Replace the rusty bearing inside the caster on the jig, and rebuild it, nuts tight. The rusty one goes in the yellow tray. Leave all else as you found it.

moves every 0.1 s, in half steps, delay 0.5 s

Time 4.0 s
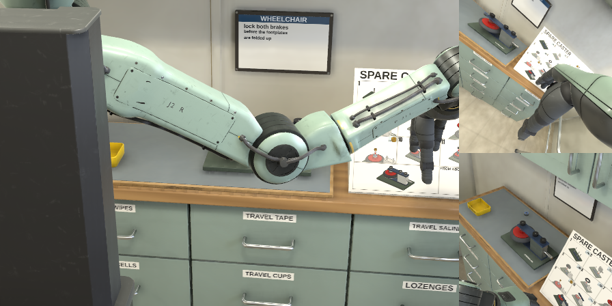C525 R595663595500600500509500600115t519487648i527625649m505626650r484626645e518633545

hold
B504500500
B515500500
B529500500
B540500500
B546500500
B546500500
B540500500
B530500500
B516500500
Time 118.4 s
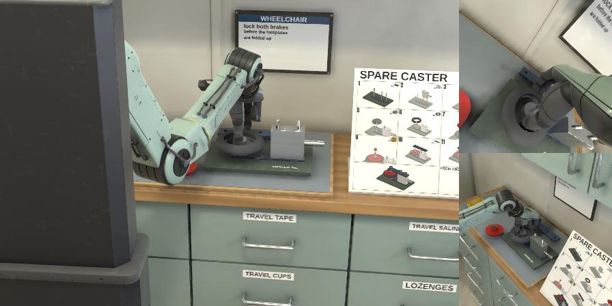C525 R507698702500600500513500599070t519509649i531598650m508598650r487551567e465664600

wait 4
Rt500521499
hold
hold
R499500503t500514500i499494500m500493499
Rt500503500i500499500m500498500
Rt501500500i500501500m500501500
Rt501500500
Rt501500500i500501500m500501500
Rt500499500i500501500m500501500
Rt500497500i500504500m500504500
R501494502t500496500i500507500m500507500r500498504
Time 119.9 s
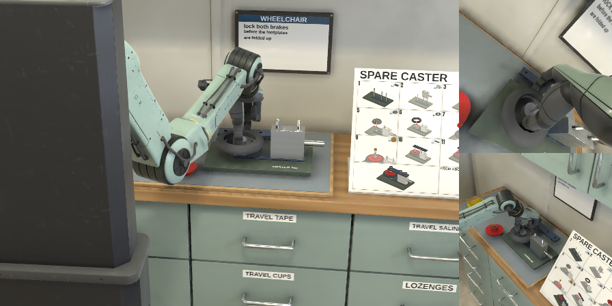C525 R507698702500600500513500599073t519507649i531599650m508599650r487551567e465664601

R500470500t500497500r500497507
R500444500t500499500i500503500r500497508
R500428500t500502500r500499507
R500424500t500503500r500500505
R500444500
R498468501i500499500m500498500r500500502
R494488497t500504500i500495500m500495500
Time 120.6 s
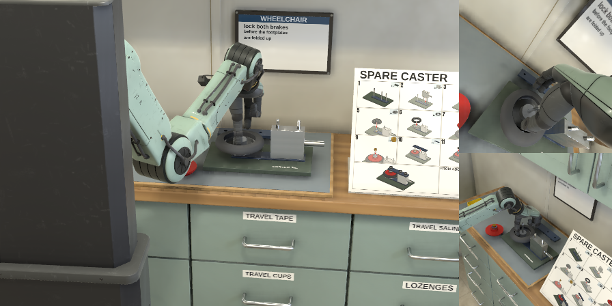C525 R507693702500600500513500599085t519503649i531607650m508606650r487549572e465663601

R484496493t500507500i500492500m500491500
R471500487t500510500i500490500m500490500
R457500479t500511500i500489500m500489500
R442500472t500511500i500490500m500495500
R430500467503500501500t500509500i500495500m500494500
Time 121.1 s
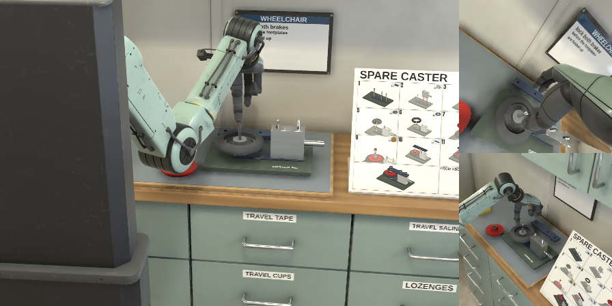C525 R506678702500600500513500599082t519505649i531606650m508606650r487548579e468660605

R419502462t500502500i500497500m500496500
R415502457t500502500
R419508462500498500500t500502499i500496499m500498499
R427520466502498499500t500501500i500499500m500499500
R440546473t500502500i500498500m500498500
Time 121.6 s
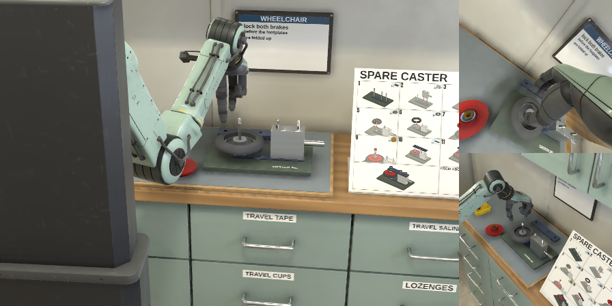C525 R495678697500600501513499599053t520520649i531591650m508593650r487548579e462664601

R455570478t500500501i500501500m500501500
R470570485m500501500
R483556491501500502500i500501500m500501500
R492532495
hold
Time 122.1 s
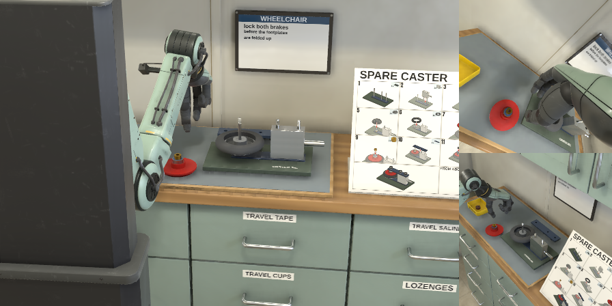C525 R473682687501600503513496599046t520523648i531588650m508588650r487548579e450672588

R500500500
hold
hold
R500528500
R500554500
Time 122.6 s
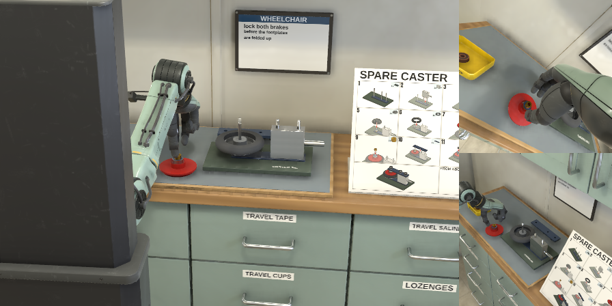C525 R467696683501600503513497599046t520524649i531589650m508589650r487548579e445676577

R500550500
R500532500
R499516498
R499506498
Rt500500499
Rt500503499i500499500m500498500
Rt500506500i500495500m500495500
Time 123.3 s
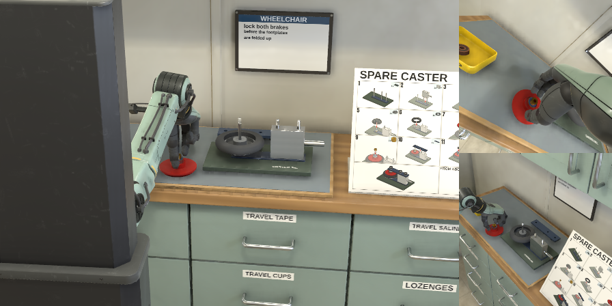C525 R467705684500600503513497599046t520524649i531588650m508589650r487548579e444676573

Rt500504500m500495500
Rt500504500i500495500m500495500
Rt500505500i500495500m500495500
Ri500495500m500495500
Rt500505500i500495500m500495500
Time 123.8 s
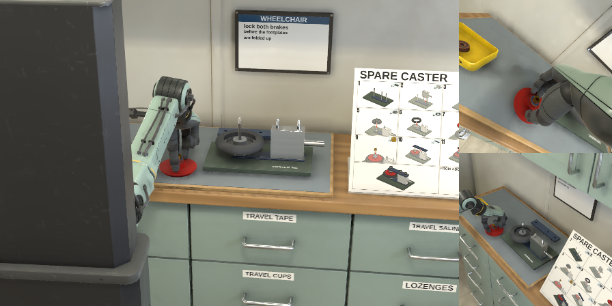C525 R467706683500600503513497599043t519525648i531587650m508587650r487548579e444676573

Rt500501500i500499500m500499500
Rt500505499i499498499m500498499
Rt501509498i499497499m500497498r500500497
R500500500t501512498i499495499m500495498r500500496
R503480501t501511498
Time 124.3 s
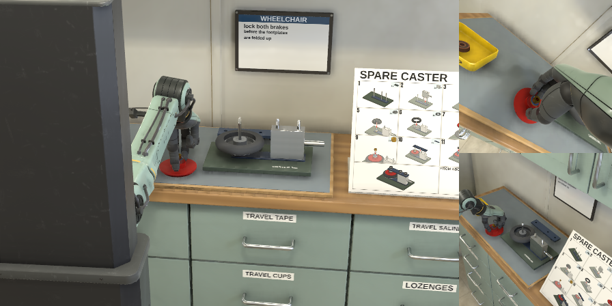C525 R467706683500600503513497599033t519528649i531580650m508580650r487548579e444676573

R505452501i500494499m500494499r500500497
R515424505r500500497
R528408509m500494498r500500497
R544404516r500501497
R559410521r500501497
R575424525
R585440527r500501497
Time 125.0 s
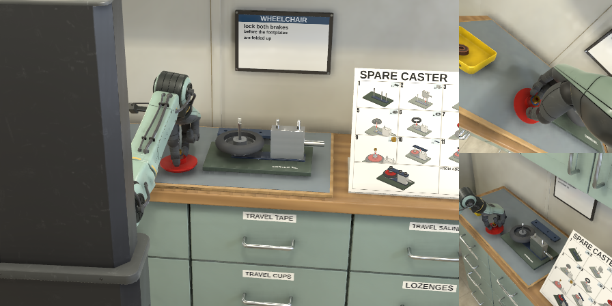C525 R468701684501600504513496599031t520530649i531580650m508580650r487548575e444676575

R589464529
R586486528
R574498524r500502499
R557500518
R538498513
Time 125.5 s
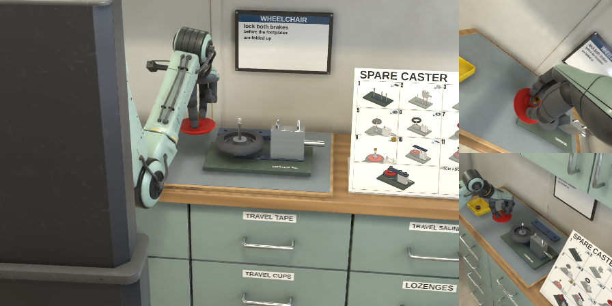C525 R484676689500600504513496599030t520530649i531579650m508580650r487549570e457669595

R522498506
R508498502
hold
hold
hold
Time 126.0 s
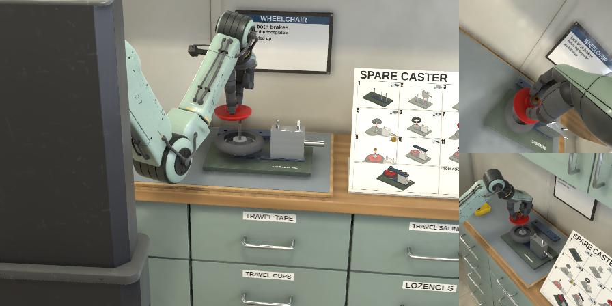C525 R503673695500600503513497599030t520530649i531579650m508580650r487552568e466663601

R500500500
hold
hold
R500512500
R500524500
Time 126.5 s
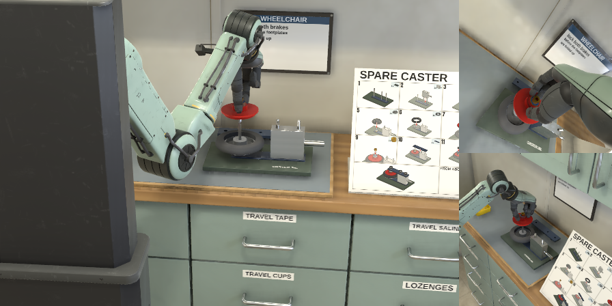C525 R506673696500600503513497599030t520530649i531579650m508580650r487552568e468662602

R500528500
R499526498
R499526498
R500526500
R500516500
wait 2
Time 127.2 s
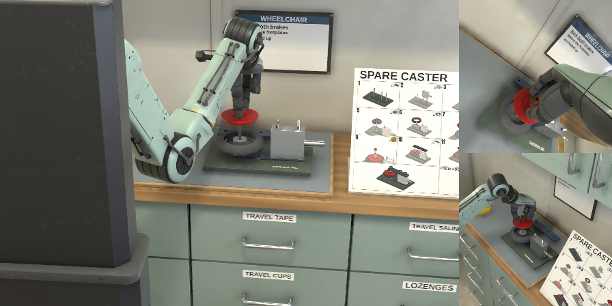C525 R506677696500600503513497599030t520530649i531579650m508580650r487552568e467663601

hold
hold
R500508500
R500518500
R500524500
R500526500
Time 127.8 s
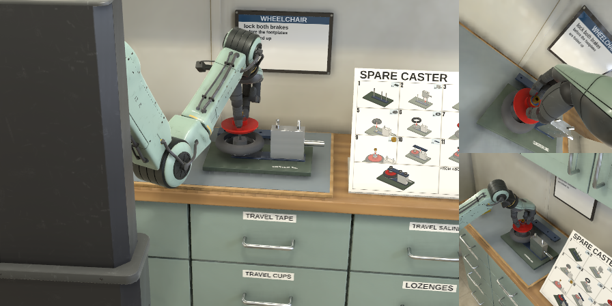C525 R506682696500600503513497599030t520530649i531579650m508580650r487552568e465665599

R499522498
R499516498
R499512498
R499510498
R499510498
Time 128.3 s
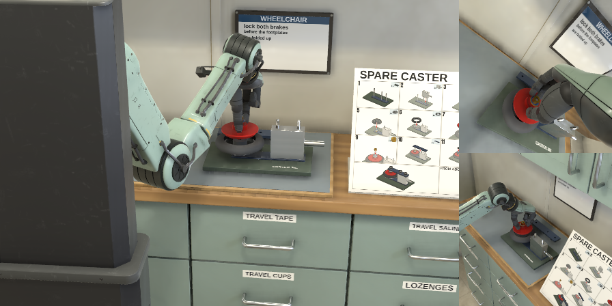C525 R506686696500600503513497599030t519530649i531579650m508580650r487552568e465665598

R500508500
hold
R499500498
hold
hold
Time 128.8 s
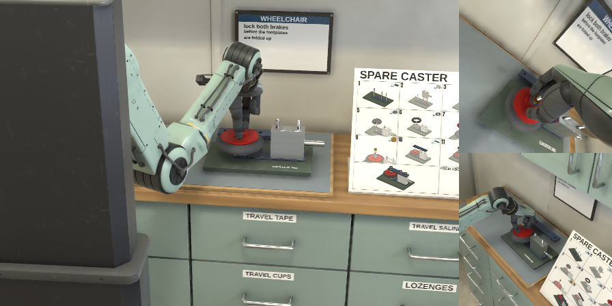C525 R506691696501600504513496599030t519530649i531580650m508580650r487552568e464666596

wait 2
R500498500t501508499i499496499m500496499
Rt500503500i500499500m500499500
Rt500499500i500501500m500501500
R499498498
Ri500501500m500501500
Rt500499500i500501500
Rt500497500i500503500m500503500
Rt500494500i500507500m500507499r500499503
Rt500496500i499506500r500499506
R500494500m500503500r500499506
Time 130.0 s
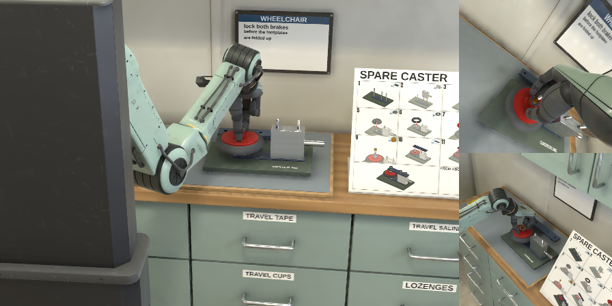C525 R506691696501600504513496599034t519529649i532581650m508582650r487552568e464666596

R500470500r500499506
R501446502r500498505
R503434510t500497500i500504500m500504500r500498505
R505438520t500495500i500505500m500505500
R510462536498500501500
R516486551
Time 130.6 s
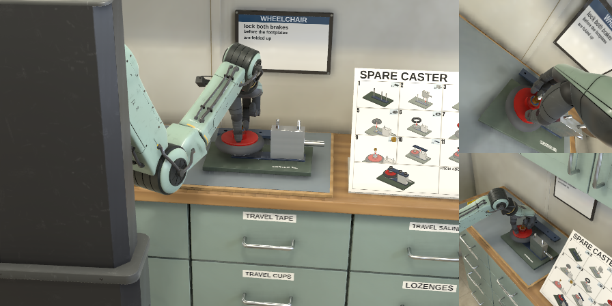C525 R506691696501600504513496599045t519524649i531588650m508589650r487551573e464666596

R520500565497500499500
R521508576497500499500
R520530577
R518554570500500500500
R517574560
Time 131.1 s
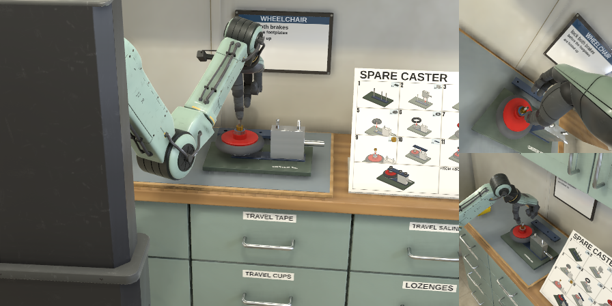C525 R507676700500600503513497599054t519520649i531593650m509593650r487548579e468661604

R514582547502500499500
R509576532
R505560520
R501536509
hold
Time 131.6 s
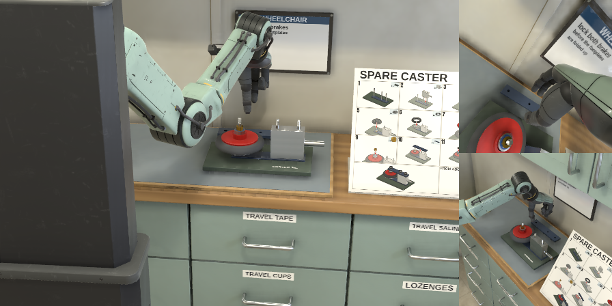C525 R513685721499600500513501599055t519519649i531593650m509593650r487548579e474648619

hold
hold
R500500500499500498500
hold
R500500500
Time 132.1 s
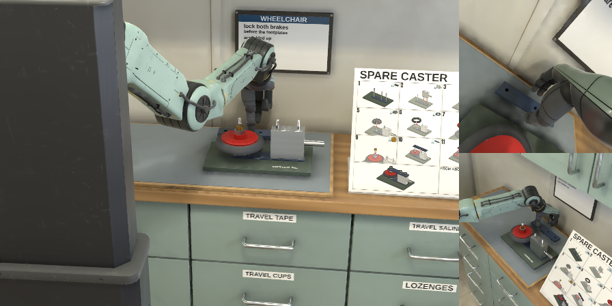C525 R515700728499600500512500599055t519519649i531593650m509593650r487548579e475645622

hold
hold
R503510501
R504522502
R501530502
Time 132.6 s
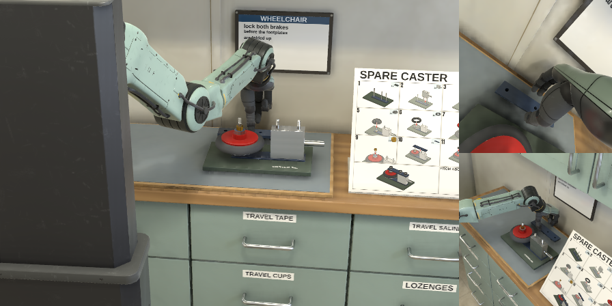C525 R515700728500600500512500599055t519519649i531593650m509593650r487548579e474645622

R500530500
R500520500
R500506500
hold
Rt500504500i500498500m500498500
Rt500507500i500494500m500494500
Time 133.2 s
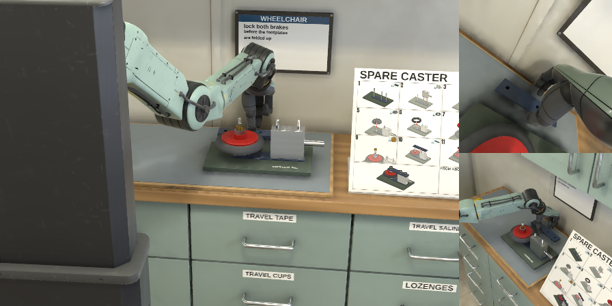C525 R515705728500600499512501599055t519519649i531593650m509593650r487548579e475644622

hold
Rt500506500i500494500m500494500
Rt500505500i500493500m500494500
Rt500505500i500493500m500494500
Rt500500499i500493500m500494500
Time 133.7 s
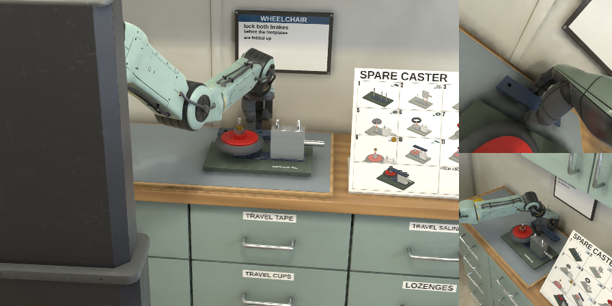C525 R515707728500600500512500599052t519521649i531592650m508592650r487548579e475644622

Rt501508498i500495498m499496498r500500499
Rt502519495i499492497m499493496r500500497
Rt503530492i498490496m499490495r500500496
R500496500i498489497
R500480500t502526493i499488497r500500497
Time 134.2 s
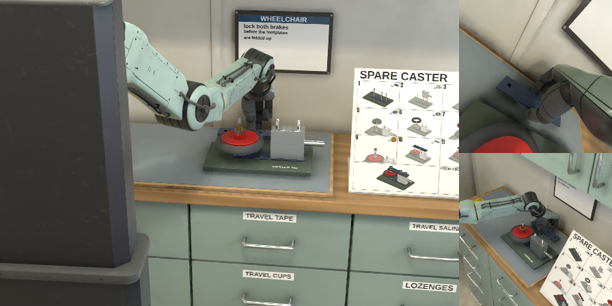C525 R515707728500600500512500599037t519527649i531583651m509583651r487548579e475644622

R501458497t502525493i499487497r500500497
R504434486r500500497
R506418475r500501497
R510414462r500501497
R514416448
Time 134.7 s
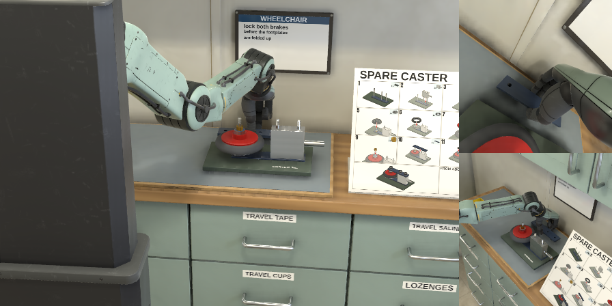C525 R515707728500600499512500599034t519529648i530583650m508582649r487548575e475644622

R519432433r500501497
R521452421
R523474417
R521490421r500502499
R517500434
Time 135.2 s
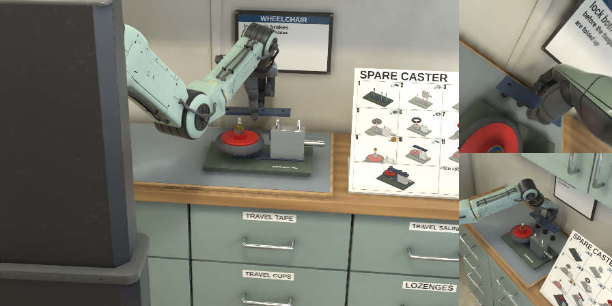C525 R517687721501600500513499599034t519529648i531582650m508582649r487549571e475647619

R514502448
R509500464
R506500478
hold
R501500497
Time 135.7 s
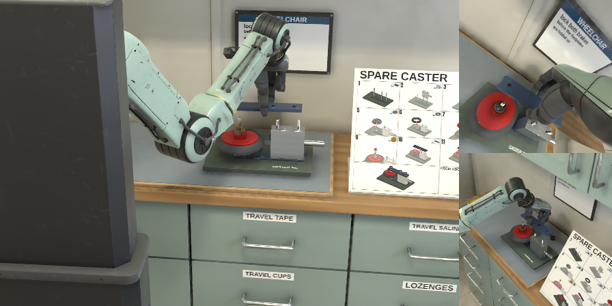C525 R522678701501600501513499599034t519529648i531582650m508582649r487551568e476655608

hold
hold
hold
R500510500500502500500
R503520501
